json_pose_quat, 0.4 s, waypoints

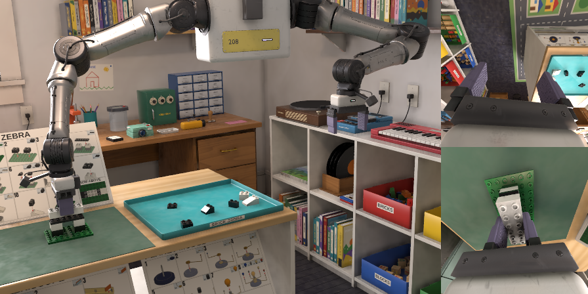R 267 -666 863, 0 0 -100, -99 -13 0, 30. L 393 192 1039, 0 0 -100, 0 -100 0, 94. Base. Camera 1779 -664 1379, -93 29 -24, 31 95 -4
{"right": {"position": [0.267, -0.666, 0.863], "rotation": [0.001, 0.753, -0.658, 0.000], "gripper": 0.030}, "left": {"position": [0.393, 0.192, 1.039], "rotation": [0.000, -1.000, 0.000, 0.000], "gripper": 0.094}, "base": [0.000, 0.000, 0.000]}

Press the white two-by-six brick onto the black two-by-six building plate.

{"right": {"position": [0.267, -0.666, 0.860], "rotation": [0.000, 0.751, -0.660, 0.001], "gripper": 0.001}}
